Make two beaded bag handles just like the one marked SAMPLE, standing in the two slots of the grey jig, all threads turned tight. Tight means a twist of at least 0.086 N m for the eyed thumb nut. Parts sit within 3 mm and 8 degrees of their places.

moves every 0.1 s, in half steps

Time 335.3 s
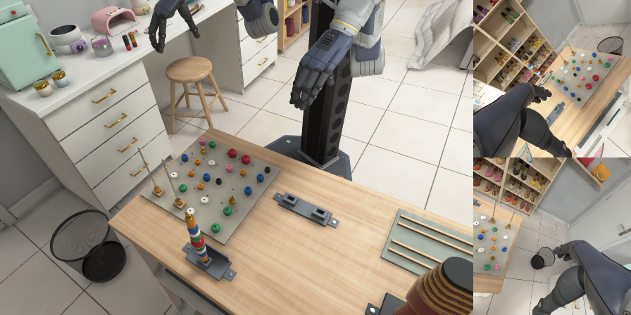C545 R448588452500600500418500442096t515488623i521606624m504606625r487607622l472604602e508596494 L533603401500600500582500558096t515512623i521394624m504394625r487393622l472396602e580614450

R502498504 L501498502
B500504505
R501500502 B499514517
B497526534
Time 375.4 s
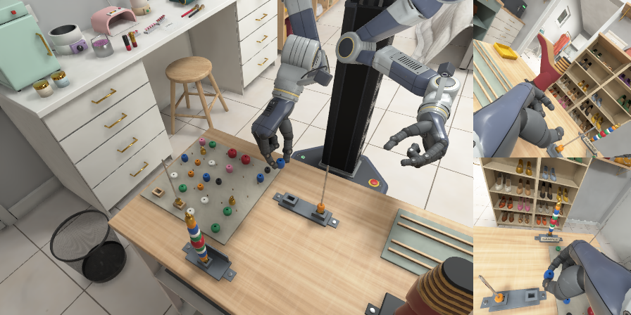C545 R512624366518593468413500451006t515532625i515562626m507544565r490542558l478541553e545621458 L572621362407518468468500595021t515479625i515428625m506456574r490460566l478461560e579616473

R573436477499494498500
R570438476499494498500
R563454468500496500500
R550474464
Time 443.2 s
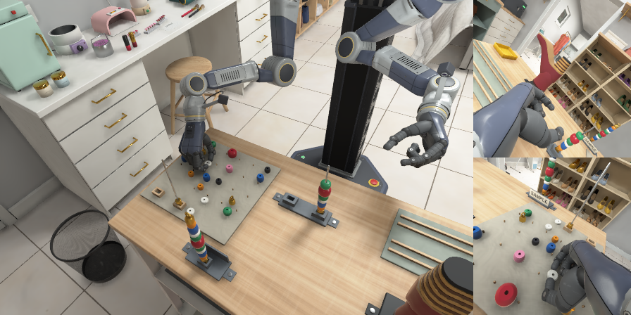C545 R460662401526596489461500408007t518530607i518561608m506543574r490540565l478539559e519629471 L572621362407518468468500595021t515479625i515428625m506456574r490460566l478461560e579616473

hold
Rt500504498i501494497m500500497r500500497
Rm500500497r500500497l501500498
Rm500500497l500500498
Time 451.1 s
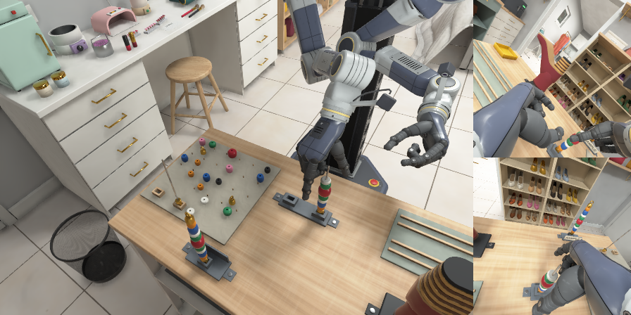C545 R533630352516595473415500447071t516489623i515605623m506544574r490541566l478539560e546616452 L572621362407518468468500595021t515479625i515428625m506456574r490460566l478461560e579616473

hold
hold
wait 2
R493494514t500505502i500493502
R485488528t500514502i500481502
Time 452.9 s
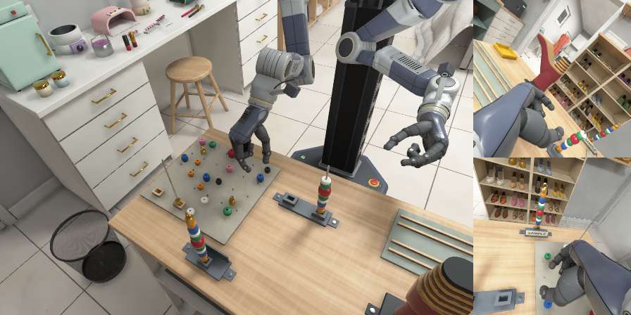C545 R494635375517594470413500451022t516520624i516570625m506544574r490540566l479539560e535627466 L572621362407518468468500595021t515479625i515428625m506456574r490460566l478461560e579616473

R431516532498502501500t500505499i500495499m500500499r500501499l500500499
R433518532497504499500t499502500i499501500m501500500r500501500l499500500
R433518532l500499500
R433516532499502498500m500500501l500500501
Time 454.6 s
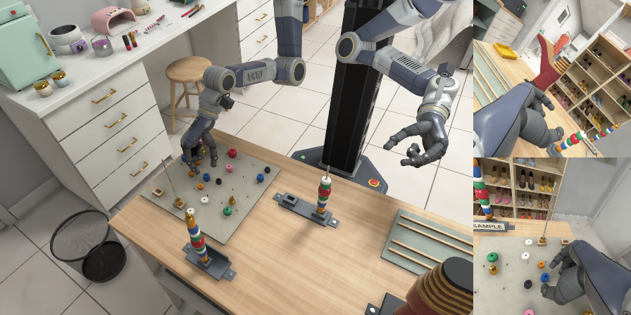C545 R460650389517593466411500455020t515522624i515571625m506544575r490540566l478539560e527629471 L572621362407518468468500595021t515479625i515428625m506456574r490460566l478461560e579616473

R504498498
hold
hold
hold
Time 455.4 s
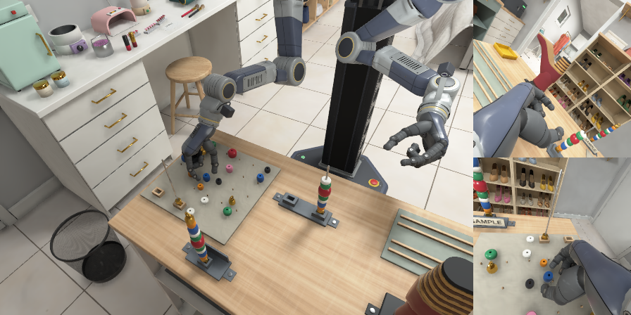C545 R460656388517593467411500455020t515522624i515571625m506544575r490540566l478539560e527630472 L572621362407518468468500595021t515479625i515428625m506456574r490460566l478461560e579616473

R503516501
hold
hold
R500498500t500505500i500496500
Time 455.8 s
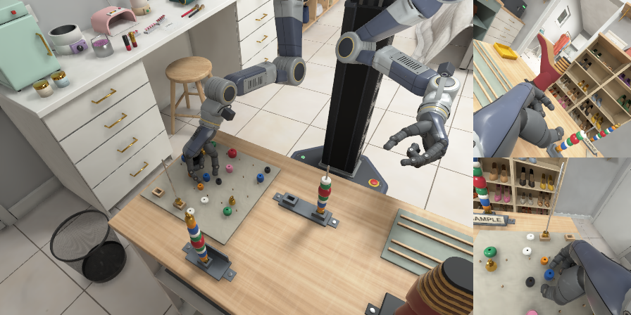C545 R460657388517593466411500455020t515522624i515570625m506544575r490540566l478539560e527630473 L572621362407518468468500595021t515479625i515428625m506456574r490460566l478461560e579616473

Rt500506500
Ri500495500
Rt500505500i500495500
Rt500505500i500495500
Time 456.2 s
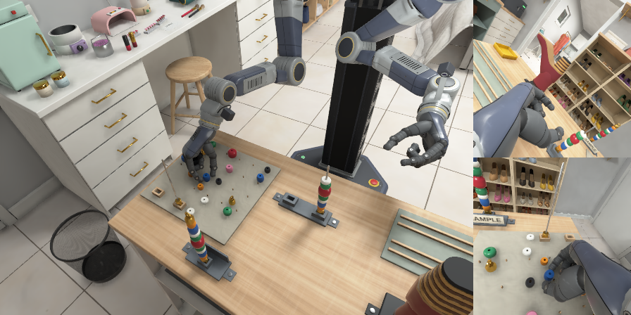C545 R460657388517593466411500455010t515529625i515565625m506544574r490540566l478539560e527630472 L572621362407518468468500595021t515479625i515428625m506456574r490460566l478461560e579616473

Ri500495500
Rt500501500i500499500
Rt501505498i501495498m500500499r500500499l501500499
Rt501507498i501493498m500500497r500500497l501500497
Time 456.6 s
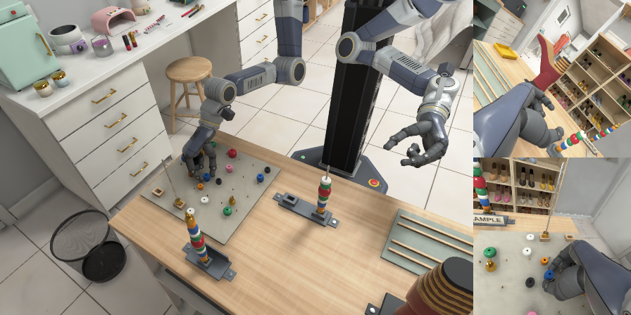C545 R460657388517593466411500455007t515531624i516563625m506544574r490540566l479539560e527630472 L572621362407518468468500595021t515479625i515428625m506456574r490460566l478461560e579616473

hold
Rt501507498i501493498m500500497r500500497l501500497
Rm500500497r500500497l500500497
Rm500500497r500500497
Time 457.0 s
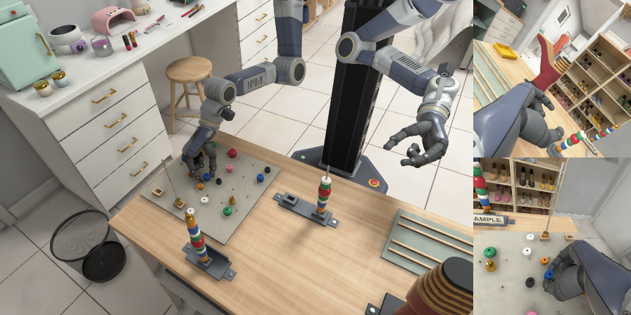C545 R460657388517593466411500455007t515531624i516562625m506544570r490540562l479539555e527630472 L572621362407518468468500595021t515479625i515428625m506456574r490460566l478461560e579616473

R503494501
R503474501m500500497r500501498l500501498
R504450500
R519430494
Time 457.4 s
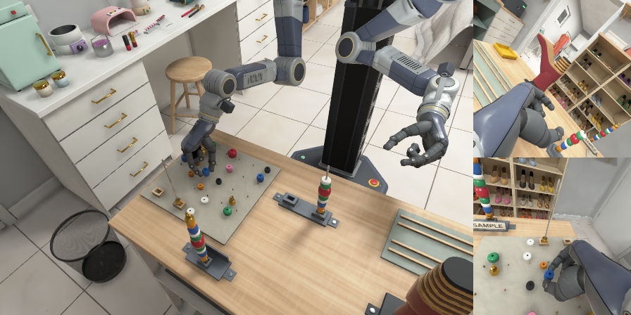C545 R461650388517593466411500455007t515531624i516562625m506544567r490540559l479540553e527629471 L572621362407518468468500595021t515479625i515428625m506456574r490460566l478461560e579616473

R539420484m500500497r500501498l500501499
R561428475500498500500
R580444468502496499500e524492479
R587452465502496499500r499501499
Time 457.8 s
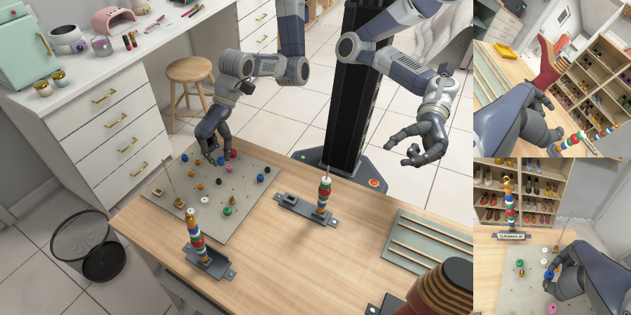C545 R476636381517593467411500454007t515531624i516562625m507544564r490541558l478541553e530627467 L572621362407518468468500595021t515479625i515428625m506456574r490460566l478461560e579616473

R590454466500496500500
R590454466
R587454465500496500500
R587454465
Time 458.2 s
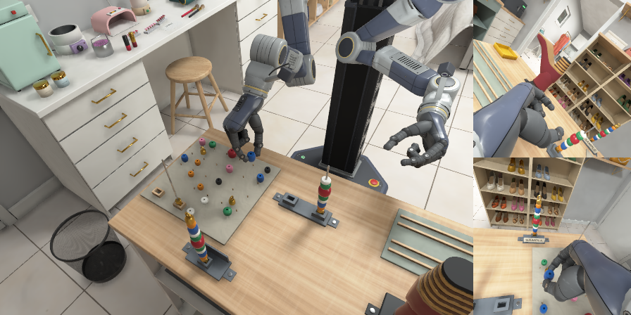C545 R495625374518593467412499452007t515531624i516562625m507544564r490542557l478541553e535625462 L572621362407518468468500595021t515479625i515428625m506456574r490460566l478461560e579616474

R590456466499496498500
R590456466499496498500
R587454465502496499500
R587454465502496499500
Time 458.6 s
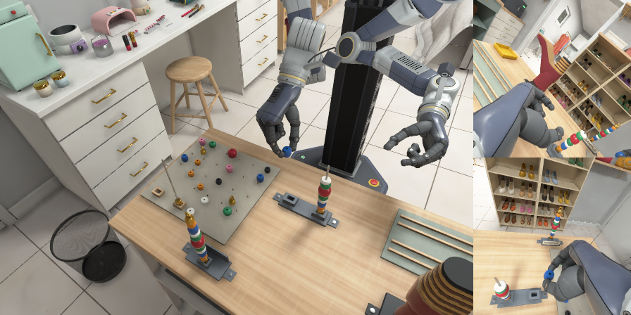C545 R515615366519593468414500449007t515531624i516562625m507544564r490542557l478541553e541620455 L572621362407518468468500595021t515479625i515428625m506456574r490460566l478461560e579616474

R585456465500496500500
R573468462
R557482460500498500500
R541496462
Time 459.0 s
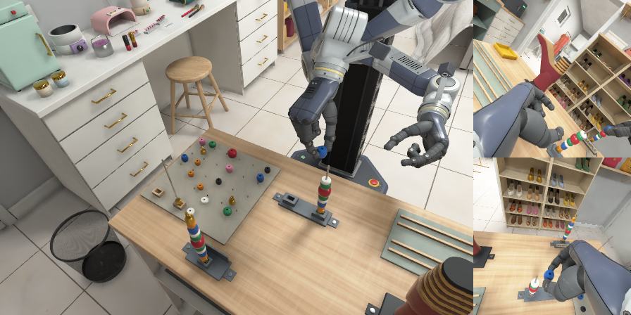C545 R531610357519593469415500448007t515531624i516562625m507544564r490542557l478541553e546613449 L572621362407518468468500595021t515479625i515428625m506456574r490460566l478461560e579616474

R526504468
R512504482
hold
R501498502
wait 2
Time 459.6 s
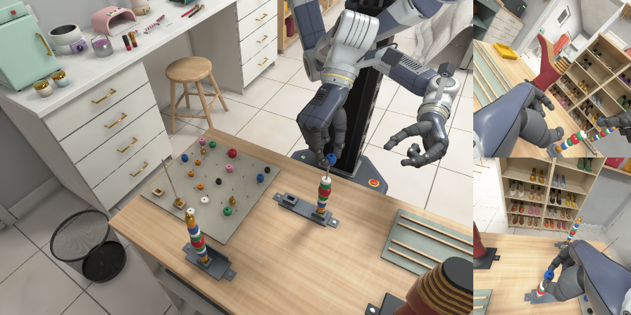C545 R533611353520593469415500448007t515531624i516562625m507544564r490542557l478541553e547610447 L572621362407518468468500595021t515479625i515428625m506456574r490460566l478461560e579616474

R499502503
R499504503
R499506503
R499508503
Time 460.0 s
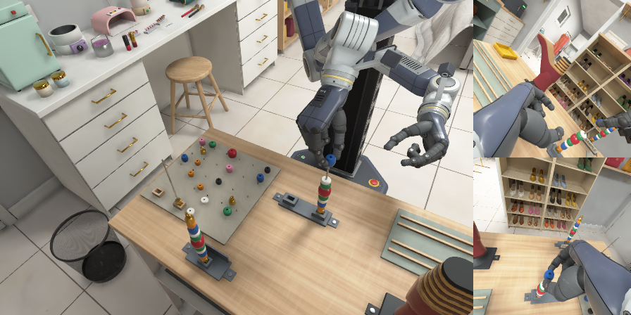C545 R533612353520593469415500448007t515531624i516562625m507544564r490542557l478541553e547611447 L572621362407518468468500595021t515479625i515428625m506456574r490460566l478461560e579616473

R499510503
R502510504
R502514504
R501520502
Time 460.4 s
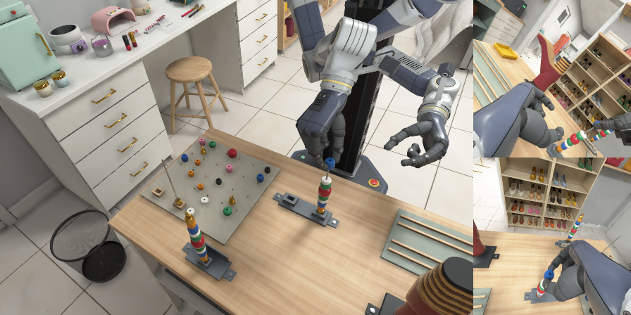C545 R533615353520593469415500448007t515531624i516562625m507544564r490542557l478541553e547612448 L572621362407518468468500595021t515479625i515428625m506456574r490460566l478461560e579616473

R499520503
R499516503
R499510503
hold
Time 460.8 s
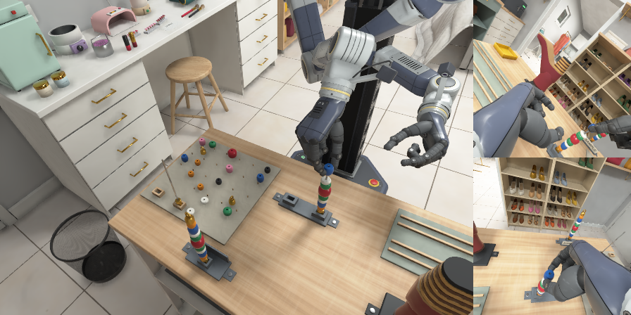C545 R533619353520593469415500448007t515531624i516562625m507544564r490542557l478541553e546614450 L572621362407518468468500595021t515479625i515428625m506456574r490460566l478461560e579616473

R501498502
hold
R501500502
R501508502
R501516502
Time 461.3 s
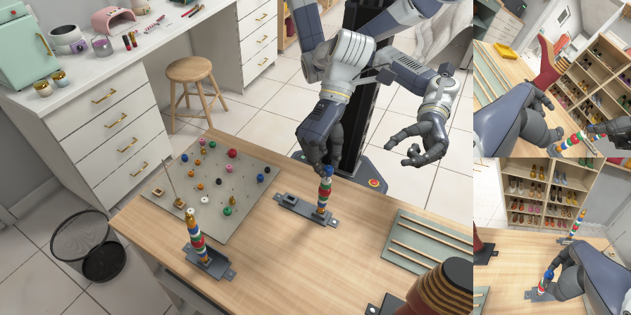C545 R533620353520593469415500448007t515531624i516562625m507544564r490542557l478541553e546614450 L572621362407518468468500595021t515479625i515428625m506456574r490460566l478461560e579616473

R499518503
R499516503t501505499i500495499
R500510504t500502500i500498500
Rt500499500i500501500e508500503
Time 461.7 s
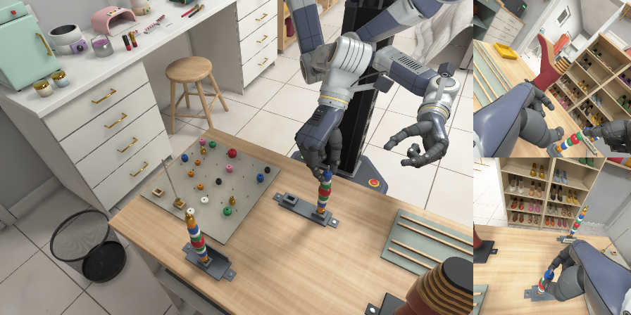C545 R533623354520593469415500448008t515531624i515563626m507544564r490542557l478541553e546616452 L572621362407518468468500595021t515479625i515428625m506456574r490460566l478461560e579616473

R501498502t500498500i500502500
Rt500497500i500503500
Rt500496500i500504500
Rt500495500i500505500m500498503r500499504l501498502
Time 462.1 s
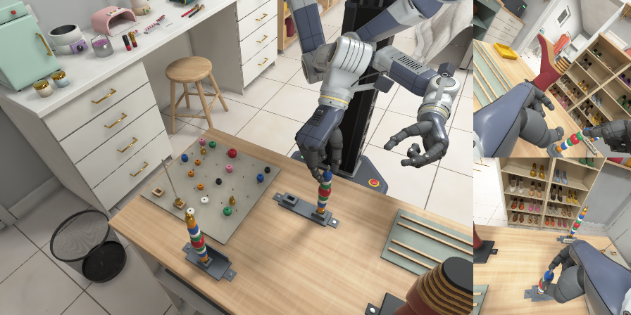C545 R533623353520593469415500448013t515527624i516567626m507544564r490542557l478541553e547616452 L572621362407518468468500595021t515479625i515428625m506456574r490460566l478461560e579616473

Rm500499507l500499504
Rm500499507
Rt500499500m500501506r500500502l500500502
Rm500500502r500500502l501500502
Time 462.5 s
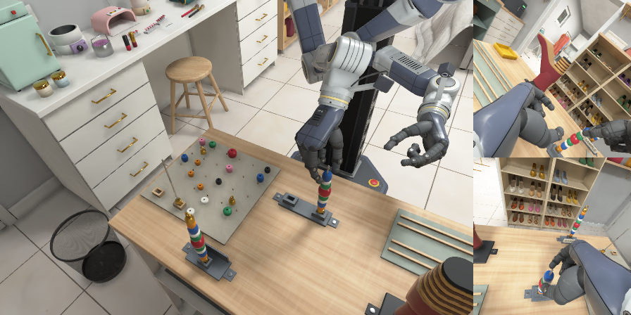C545 R533623353520593469415500448017t515524624i515570626m507543572r490541562l478540556e547616452 L572621362407518468468500595021t515479625i515428625m506456574r490460566l478461560e579616473

Rt500499500m500501502
Rr500500502l500500502
Rr500500502
Rr500500502l500500501
hold
Rr500499501
Rm500500501l501499501
R499498503
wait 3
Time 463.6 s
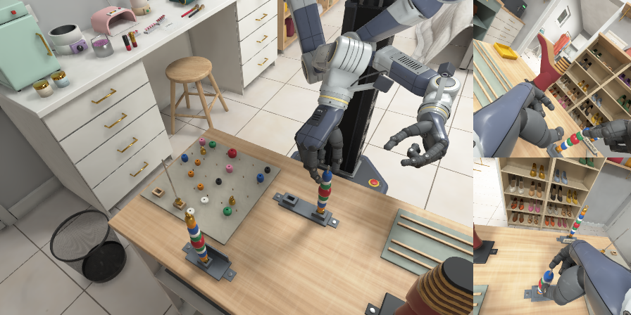C545 R533623353520593469415500448018t515524624i516570626m507543574r490540566l479539560e547616452 L572621362407518468468500595021t515479625i515428625m506456574r490460566l478461560e579616473

R489490522
R473484541t501500500i500499500
R451492550t500501500
R432502549500498500500t500501500
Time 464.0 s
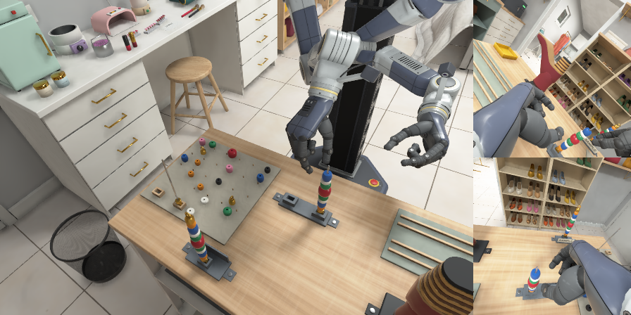C545 R527621360519593468415500448018t515524624i516569626m507543574r490540566l479539560e545619455 L572621362407518468468500595021t515479625i515428625m506456574r490460566l478461560e579616473

R416516543500496500500
R406528534
R404532528500498500500
R405532528500496500500
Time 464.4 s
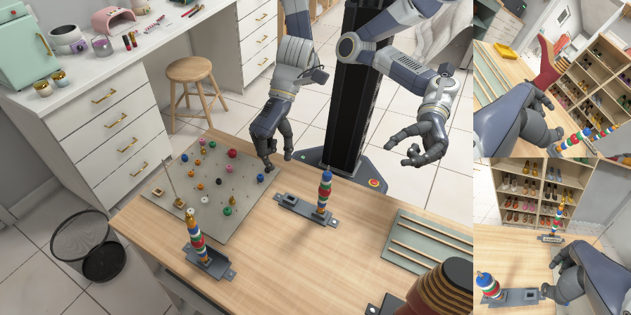C545 R506627368520593469416500446017t515524624i516569626m507543574r490540566l479539560e538624460 L572621362407518468468500595021t515479625i515428625m506456574r490460566l478461560e579616473

R406530529
R404530530498496501500
R404532530
R406532529500498500500
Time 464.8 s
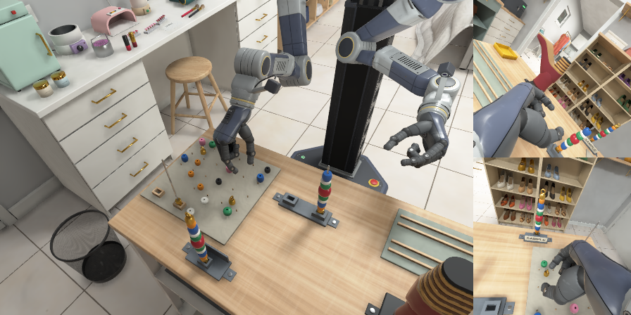C545 R485634374521593469418500443017t515524624i516569626m507543574r490540566l479539560e531626463 L572621362407518468468500595021t515479625i515428625m506456574r490460566l478461560e579616473

R406532529500496500500
R405532528
R408536529498498501500
R418540527
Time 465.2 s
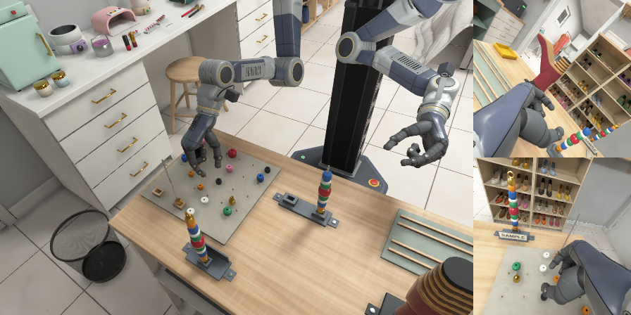C545 R463642379522593470419500441017t515524624i516569626m507543574r490540566l479539560e523625463 L572621362407518468468500595021t515479625i515428625m506456574r490460566l478461560e579616473

R450540516500498500500
R483538507
R499524503
hold
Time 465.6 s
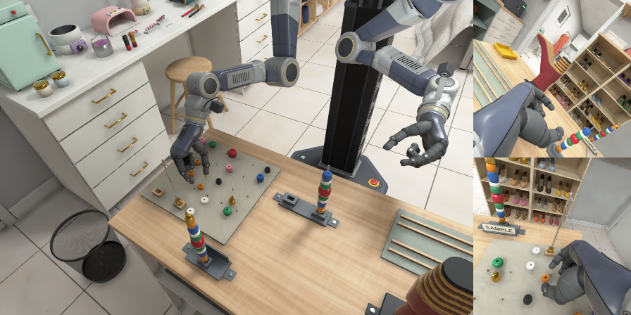C545 R456650381523593470420501440017t515524624i516569626m507543574r490540566l479539560e520625463 L572621362407518468468500595021t515479625i515428625m506456574r490460566l478461560e579616474

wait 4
R502498499
hold
hold
hold
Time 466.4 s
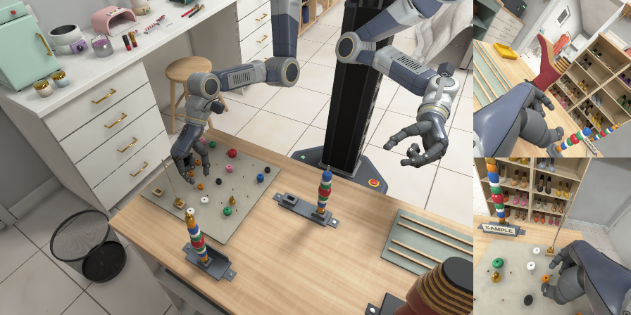C545 R457650381523593470420500440017t515524624i516569626m507543574r490540566l479539560e520625463 L572621362407518468468500595021t515479625i515428625m506456574r490460566l478461560e579616474

R501514497
R500532494
R498536496
R500530500
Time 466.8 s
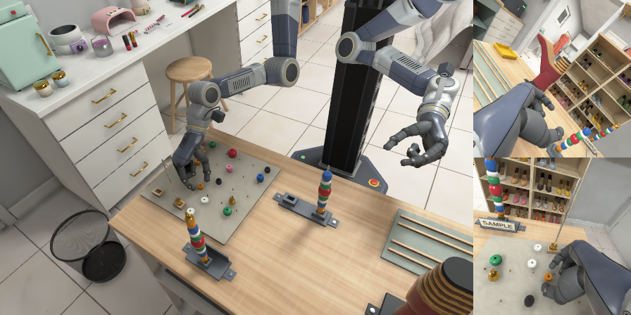C545 R456656380523593470420501440017t515524624i516569626m507543574r490540566l479539560e520625464 L572621362407518468468500595021t515479625i515428625m506456574r490460566l478461560e579616474

R501516502
hold
hold
Rt500503500i499496500
Rt500504500i499495500
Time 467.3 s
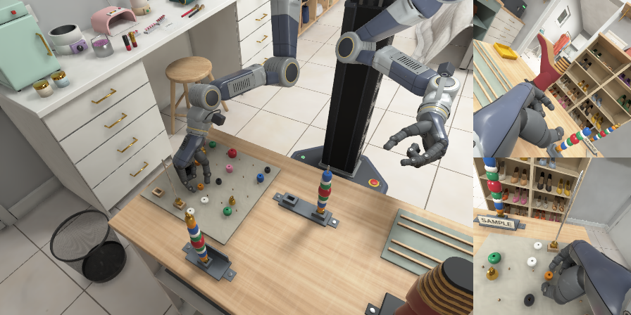C545 R456658380523593470420500440014t515526624i515567626m507543574r490540566l479539560e521626465 L572621362407518468468500595021t515479625i515428625m506456574r490460566l478461560e579616474

Rt500504500i500494500
Rt500504500i501494500
Rt500504500i501494500
Ri501494500
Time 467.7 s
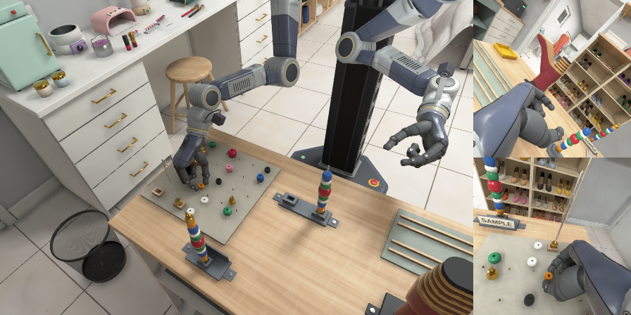C545 R456658380523593470420500440006t515531624i516560626m507544574r490540566l479539560e521626465 L572621362407518468468500595021t515479625i515428625m506456574r490460566l478461560e579616474

Rt500504500i501494500
Rt500501500i500497499
Rt501506498i501494497m500500498r500501498l500501498
R503500501t501507498i501493497m500500497r500500497l501500497
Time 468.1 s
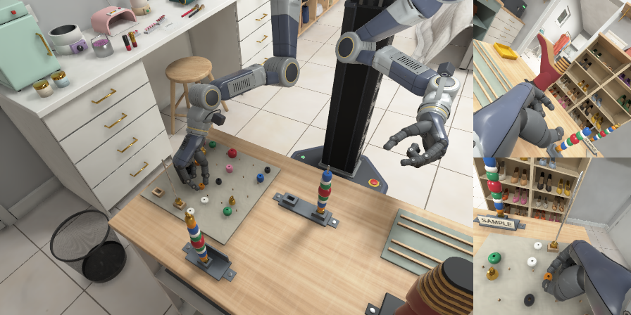C545 R456657380523593470420500440005t515531624i516558625m507544573r490540565l479539559e521626465 L572621362407518468468500595021t515479625i515428625m506456574r490460566l478461560e579616474

Rt501509498i501492498m500500497l501500497
Rt500508498m500500497r500500497l501500497
Rm500500497r500500497
Rm500500497l500500498
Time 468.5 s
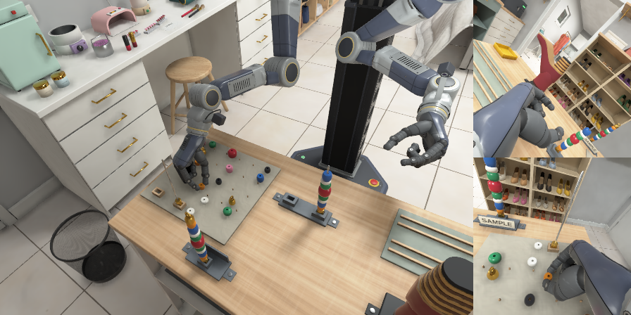C545 R456657380523593470420500440004t515532624i516558626m507544569r490540561l479539555e521626465 L572621362407518468468500595021t515479625i515428625m506456574r490460566l478461560e579616474

Rm500500497r500501497l500501498
hold
Rm500500497l500501498
hold
Rm500501498r500501499l500501499
R501502502
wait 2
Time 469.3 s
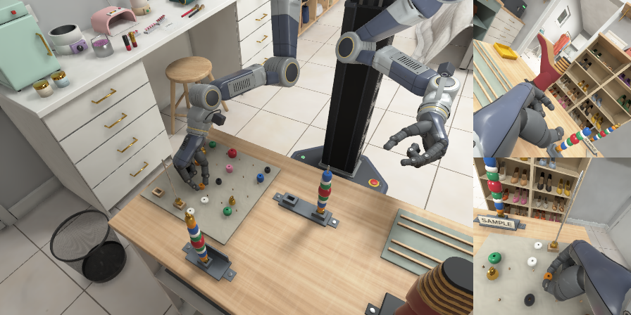C545 R456658380523593470420500440005t515532624i516558626m507545565r490542558l478541552e521626465 L572621362407518468468500595021t515479625i515428625m506456574r490460566l478461560e579616473

R501476502e504496490
R504450500
R521426494
R543418489501502502500
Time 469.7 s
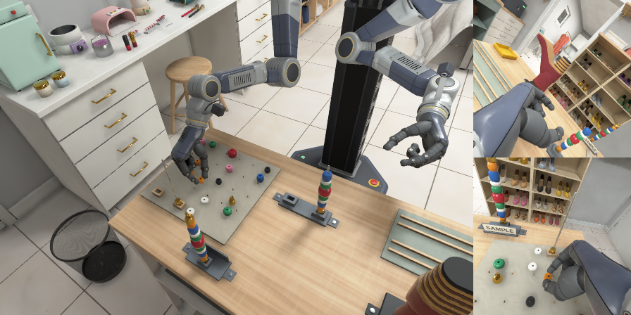C545 R458648380523593470420500440005t515532624i516558626m507545565r490542558l478541552e521625462 L572621362407518468468500595021t515479625i515428625m506456574r490460566l478461560e579616473

R569428483
R585444476500502500500
R591454474500504500500
R593456475
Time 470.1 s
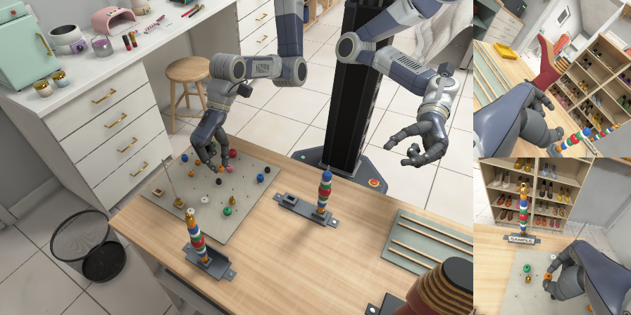C545 R475635375521593469418499443005t515532624i516558626m507545565r490542558l478541552e528625461 L572621362407518468468500595021t515479625i515428625m506456574r490460566l478461560e579616474

R593454475499502498500
R593454475499504498500
R593454475
R593454475500502500500
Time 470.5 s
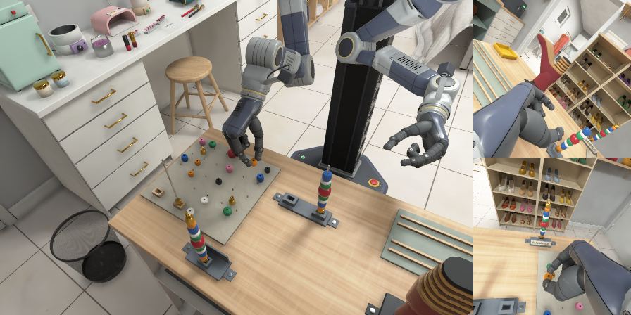C545 R496625369521593468417500445005t515532624i516558626m507545565r490542558l478541552e534623459 L572621362407518468468500595021t515479625i515428625m506456574r490460566l478461560e579616474

R593454475
R593454475502502499500e538474472
R592456476502504499500
R591458474500504500500
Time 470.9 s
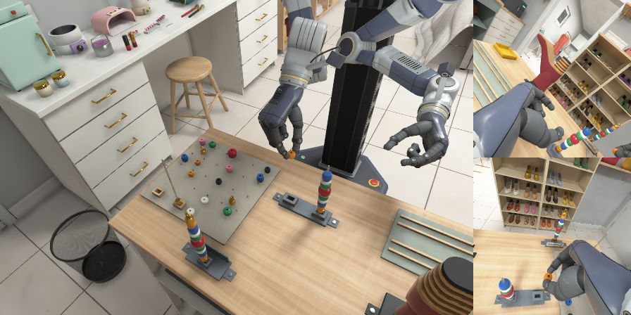C545 R517615364520593468415500447005t515532624i516558626m507545565r490542558l478541552e542618453 L572621362407518468468500595021t515479625i515428625m506456574r490460566l478461560e579616474

R579468470
R561480464
R541494464
R528504467
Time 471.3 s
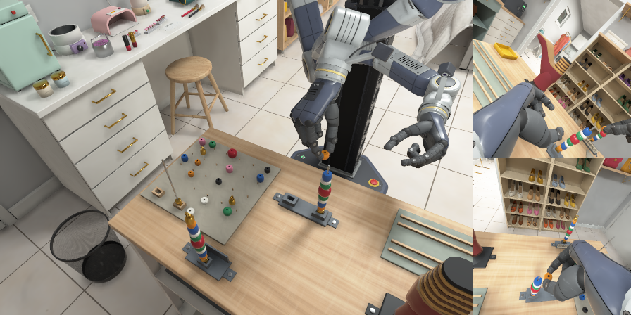C545 R531611356519593468415500448005t515532624i516558626m507545565r490542558l478541552e547612448 L572621362407518468468500595021t515479625i515428625m506456574r490460566l478461560e579616474

R514504481
R503500497
hold
R499498503
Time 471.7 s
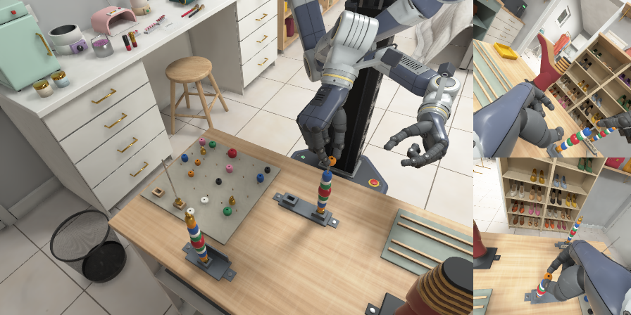C545 R533611353520593468415500447005t515532624i516558626m507545565r490542558l478541552e548611447 L572621362407518468468500595021t515479625i515428625m506456574r490460566l478461560e579616473

hold
hold
hold
R499498503
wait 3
R496500502
R494504502
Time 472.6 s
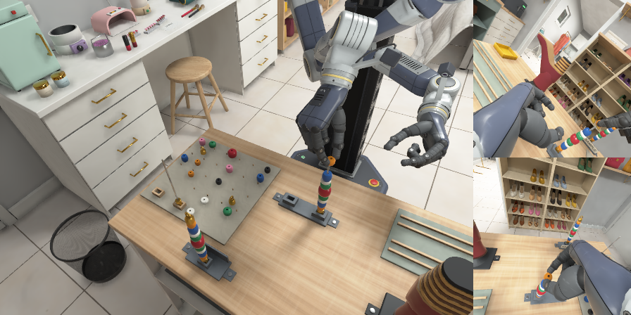C545 R533611353520593468415500447005t515532624i516558626m507545565r490542558l478541552e547611447 L572621362407518468468500595021t515479625i515428625m506456574r490460566l478461560e579616473

R496508502
R501508502
R501508502
R501510502
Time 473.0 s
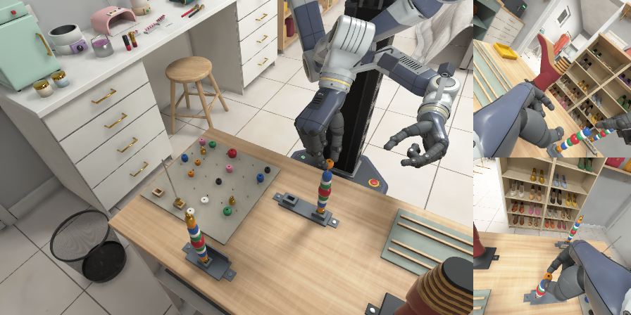C545 R532613353520593468415500447005t515532624i516558626m507545565r490542558l478541552e547612448 L572621362407518468468500595021t515479625i515428625m506456574r490460566l478461560e579616473

R499512503
R499514503
R501514502
R502512504
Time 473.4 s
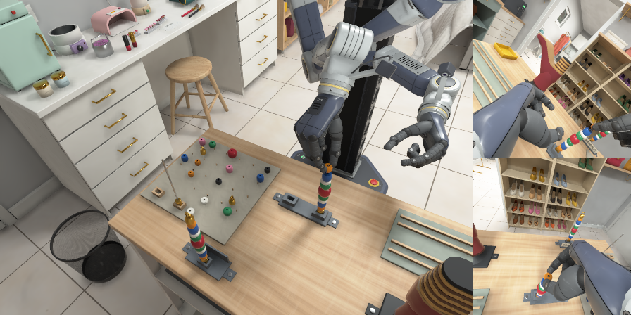C545 R532616353520593468415500447005t515532624i516558626m507545565r490542558l478541552e547613449 L572621362407518468468500595021t515479625i515428625m506456574r490460566l478461560e579616473

hold
hold
hold
hold
R501502502
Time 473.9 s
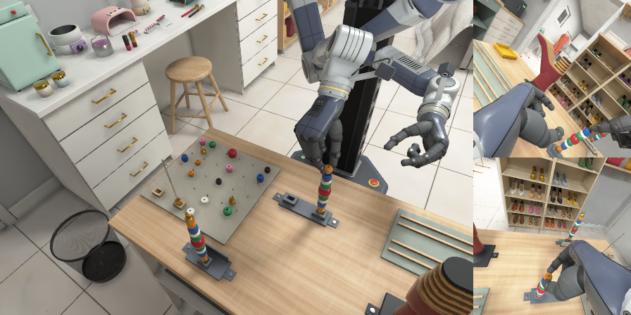C545 R532617353520593468415500447005t515532624i516558626m507545565r490542558l478541552e547614450 L572621362407518468468500595021t515479625i515428625m506456574r490460566l478461560e579616473

R501506502t501506498i501495498
Rt500502500i500498500
R499500503t500499500i500501500
Rt500498500i500502500
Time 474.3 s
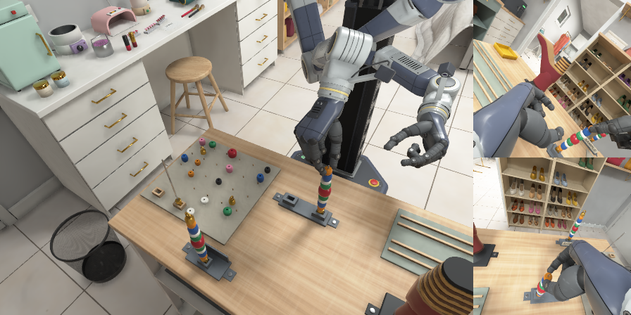C545 R532618353520593468415500447006t515530624i516559626m507545565r490542558l478541552e546614450 L572621362407518468468500595021t515479625i515428625m506456574r490460566l478461560e579616473

Rt500497500i500503500
Rt500496500i499504500
Rt500494500i499509499m500500502r500500502l500499502
Rt500497500m500499507l501497503
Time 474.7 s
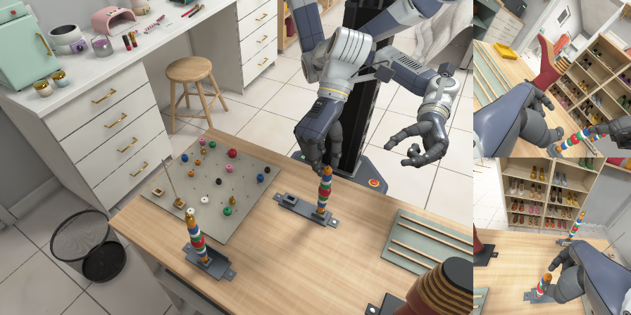C545 R532618353520593468415500447015t515525624i515566625m507545566r490542559l478541553e546614450 L572621362407518468468500595021t515479625i515428625m506456574r490460566l478461560e579616473

Rr500499506l501498504
Rm499501504l501498503
Rm499500502r500499505l500500502
Rm500500502r500500502l500500502
